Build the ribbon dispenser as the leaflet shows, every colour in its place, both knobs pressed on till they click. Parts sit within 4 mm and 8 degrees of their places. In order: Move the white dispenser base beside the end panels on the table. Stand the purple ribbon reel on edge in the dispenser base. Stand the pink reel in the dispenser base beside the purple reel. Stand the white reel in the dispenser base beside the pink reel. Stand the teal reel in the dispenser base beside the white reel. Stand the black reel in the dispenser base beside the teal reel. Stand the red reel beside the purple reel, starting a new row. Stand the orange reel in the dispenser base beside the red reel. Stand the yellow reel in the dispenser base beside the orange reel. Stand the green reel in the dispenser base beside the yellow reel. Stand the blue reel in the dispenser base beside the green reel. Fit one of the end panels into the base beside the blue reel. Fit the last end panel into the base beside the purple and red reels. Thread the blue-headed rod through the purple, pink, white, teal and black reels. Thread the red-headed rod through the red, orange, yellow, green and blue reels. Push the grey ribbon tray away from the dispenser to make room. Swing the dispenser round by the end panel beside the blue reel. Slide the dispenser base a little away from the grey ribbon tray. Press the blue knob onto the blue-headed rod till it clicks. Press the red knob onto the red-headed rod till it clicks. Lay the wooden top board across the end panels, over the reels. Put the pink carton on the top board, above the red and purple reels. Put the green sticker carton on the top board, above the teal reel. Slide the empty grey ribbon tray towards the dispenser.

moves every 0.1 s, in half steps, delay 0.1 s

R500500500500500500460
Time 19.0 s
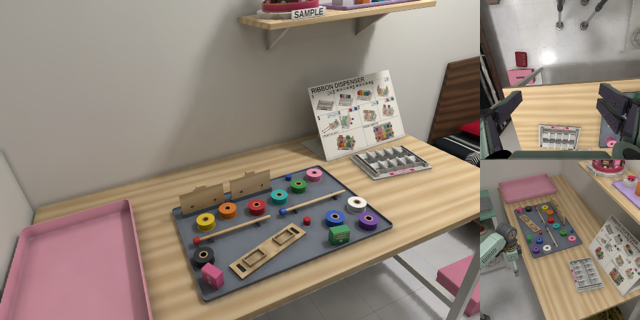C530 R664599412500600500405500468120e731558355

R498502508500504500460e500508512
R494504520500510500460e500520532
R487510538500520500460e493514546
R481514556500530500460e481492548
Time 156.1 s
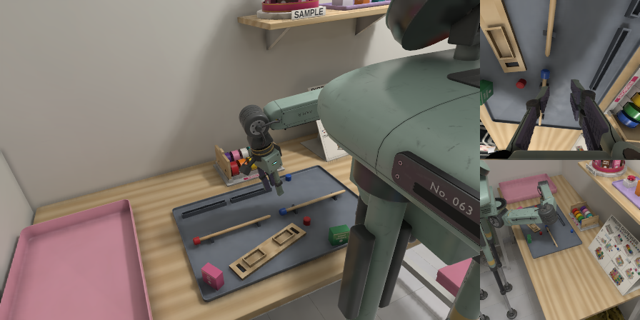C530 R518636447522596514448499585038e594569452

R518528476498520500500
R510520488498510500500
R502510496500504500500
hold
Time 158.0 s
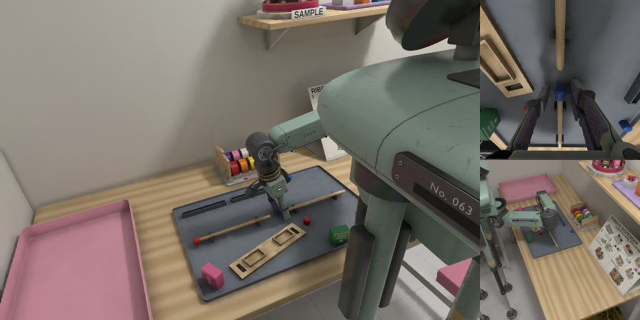C530 R523653441524597509462501592038e595577454

R500500500500500500474
hold
hold
hold
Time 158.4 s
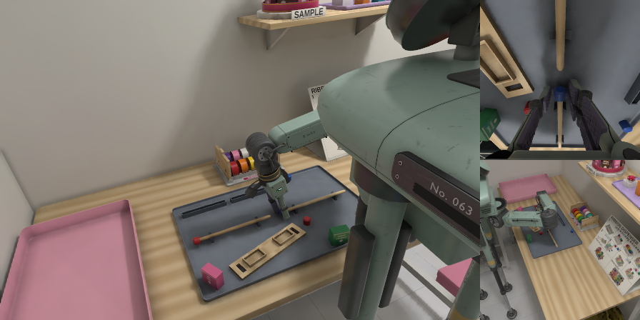C530 R522653441524597509462500592027e595577454

hold
hold
hold
hold
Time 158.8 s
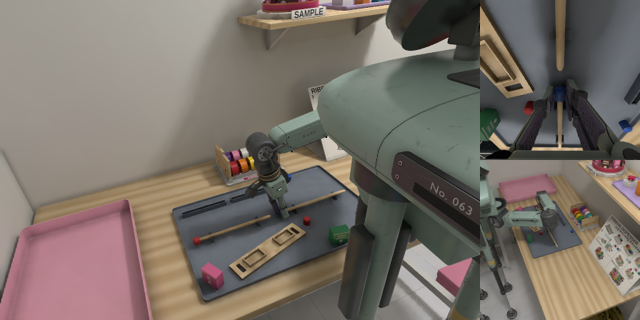C530 R522653441524597509462500592021e595577454

hold
hold
R500488500
R500474500
R492456504502500502500
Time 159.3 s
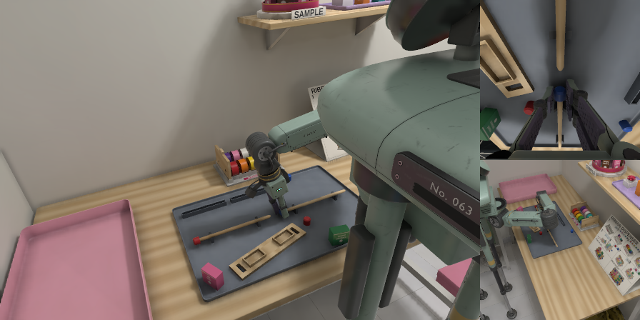C530 R522652441524597509462501592021e595576454

R480446510504500502500
R454450519508500504500
R430460531514500504500
R411472539516498506500
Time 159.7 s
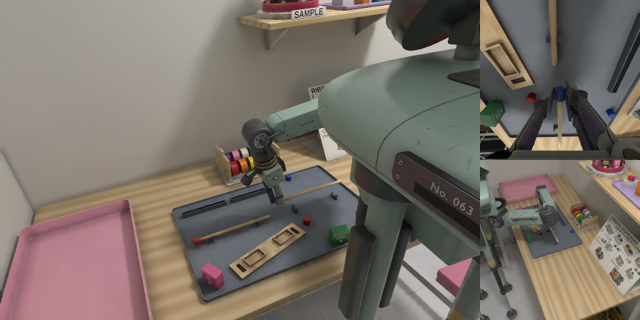C530 R518642443522597513462497592021e592571453

R397476543520498510500
R393480545520500510500
R395480545520500510500
R395480547520498510500
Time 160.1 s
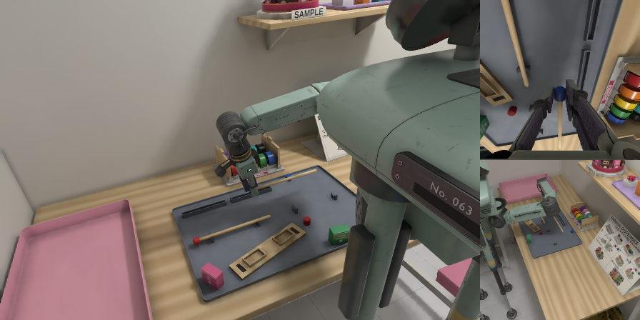C530 R497637452517595524462484591021e575568456

R393478547522498510500
R395480545522500510500
R393480545522500510500
R395480547522500510500
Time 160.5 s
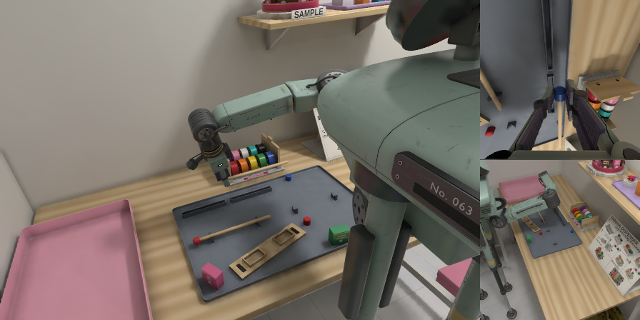C530 R475632461511592537463469588021e557566455

R393478547522498510500
R395478545522498510500
R393480547522500508500
R395482547522500508500
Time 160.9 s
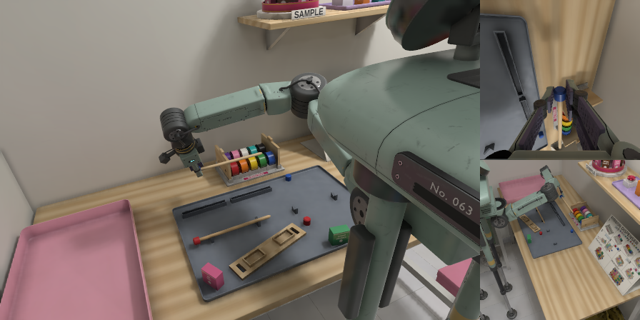C530 R453628470505586550466454582021e539566451

R395482545522498510500
R395486545522498510500
R395496547522500508500
R403516543522500506500
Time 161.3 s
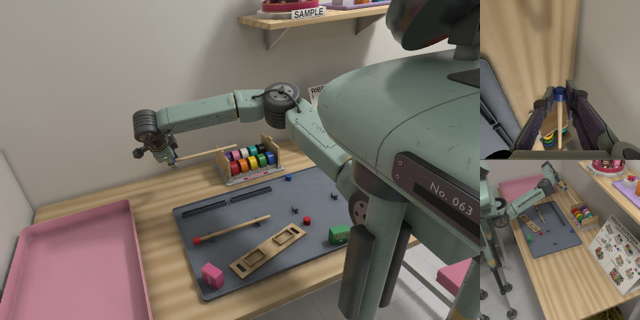C530 R431624480501579562469441575021e520570444

R415540537520498506500
R438566527516498506500
R460584519510498504500
R482584512506498502500
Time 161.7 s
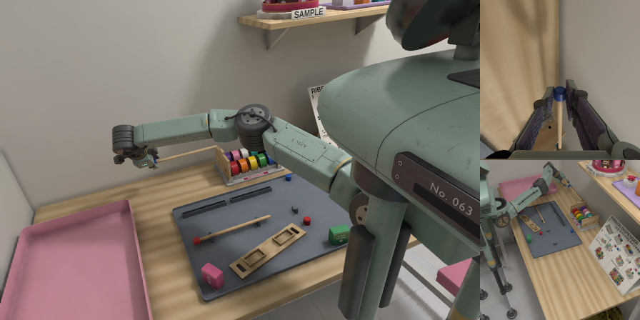C530 R413631487499570571472432567021e504580434

R494576508
R500550504502500502500
R502530502
hold
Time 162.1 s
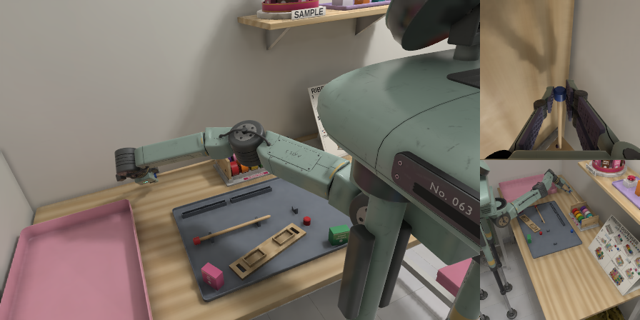C530 R411646489497568573473429565021e501589432

hold
R500500500
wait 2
R504500500
R508502502
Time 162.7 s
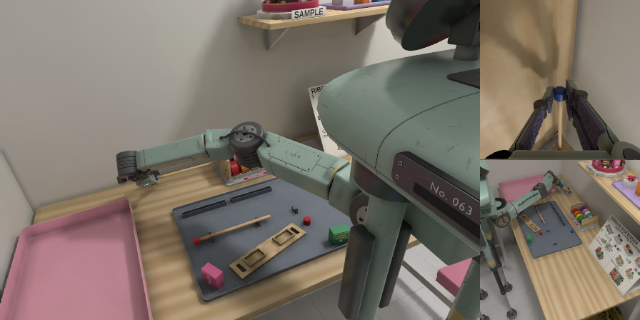C530 R411648489497568573473429565021e501590432

R512502506
R516502508
R522500508
R520500506498500498500
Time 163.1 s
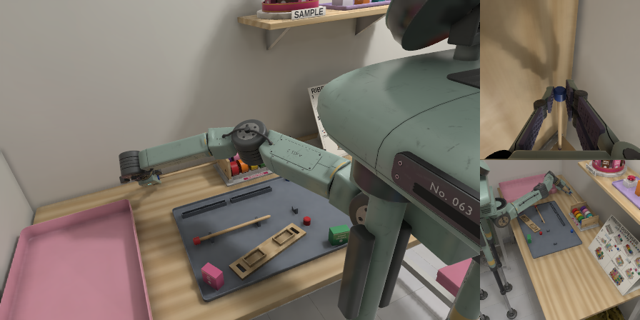C530 R413648490497568573473429565021e503589435

R516500506
R510500504
hold
hold
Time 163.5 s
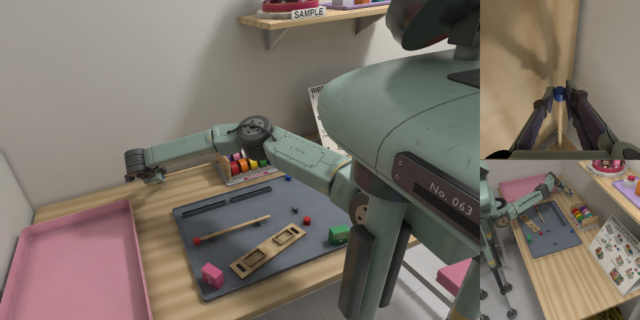C530 R417648491498569573472430565021e506587437

hold
R508500504
R520500508
R536500516
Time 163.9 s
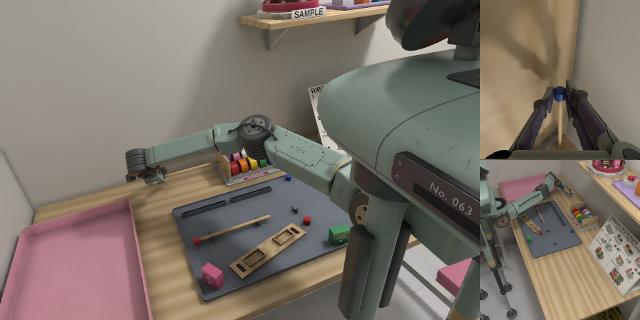C530 R418648491498569573472430565021e507587438

R548500519
R558500523
R562500525
R562500527
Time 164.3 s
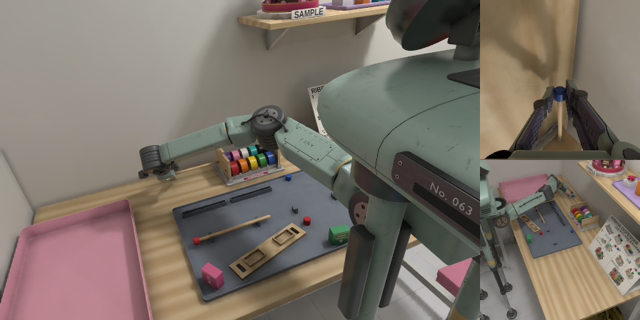C530 R428648496497568573472429565021e516584444

R562500527
R560500525
R560498525
R562500527e560492523
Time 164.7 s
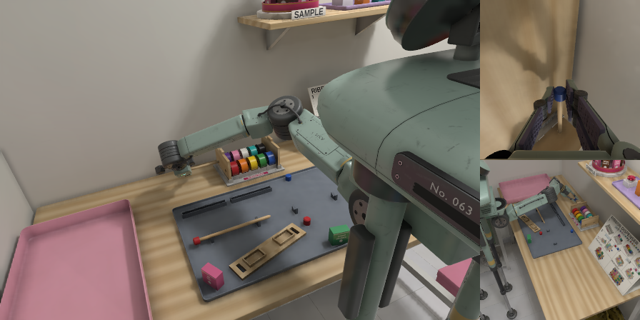C530 R441648501497568573472429565021e527580451

R562500527
R558500525
R554500523
R548500521
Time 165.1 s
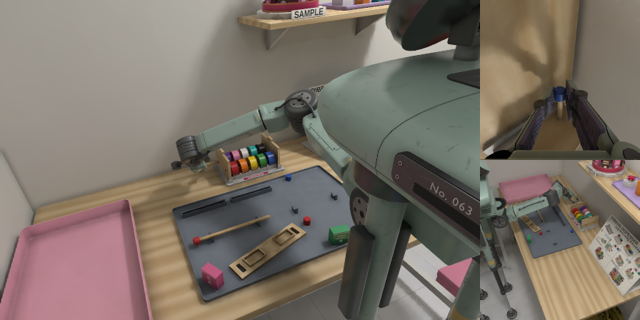C530 R453648507498568573472430565021e539578455

R542500517
R532500512
R524500510
R514500506
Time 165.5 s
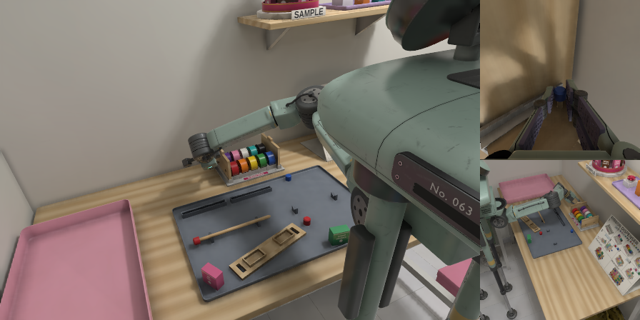C530 R461648510498569573472430565021e547576457

R510500504
hold
hold
hold
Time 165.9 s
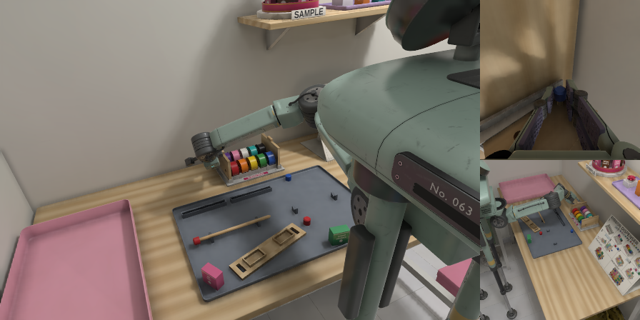C530 R463648511498569573472430565021e549576457

R500500500500500500514
hold
hold
hold
hold
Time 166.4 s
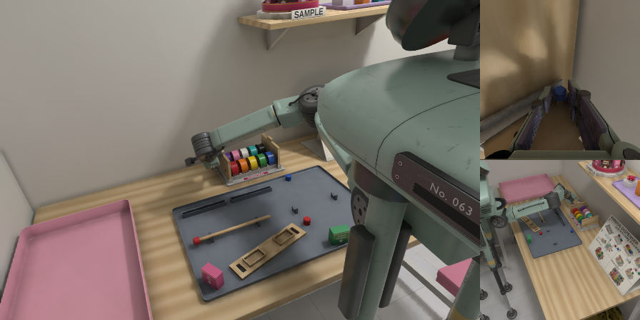C530 R463648511498569573472430565032e549576457

hold
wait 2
R494494498
R490484494
R484462490
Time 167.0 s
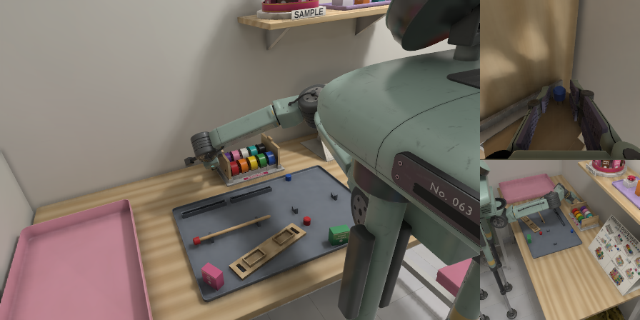C530 R462647510498569573472430565035e549576457

R484446482498500500503
R487442458492500500500
R493454432484500498500
R495470406478498496500
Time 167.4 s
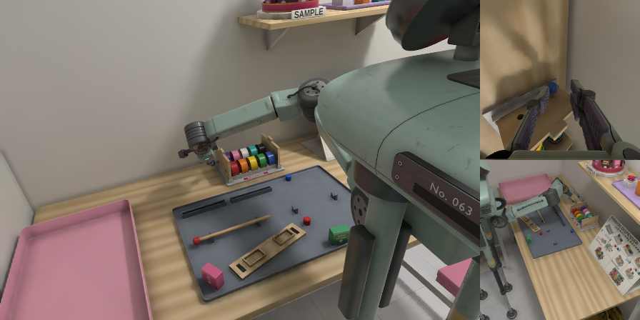C530 R460637504498571570472432568038e548571455

R495486390474498494500e500494498
R498496384472500494500e498518506
R498500382470500494500e492518504
R498502380470498494500
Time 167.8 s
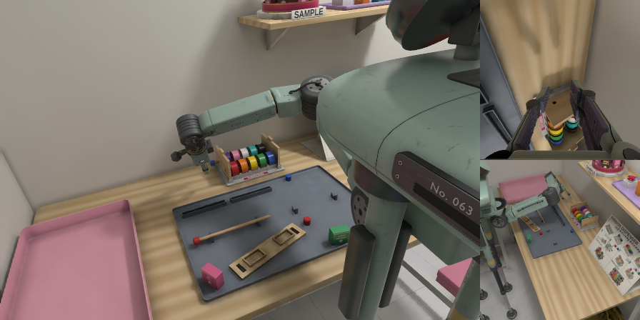C530 R459634481500583556469447579038e549569455

R498502378470498492500
R498504378470500492500
R498508380470500492500
R498512380470498492500
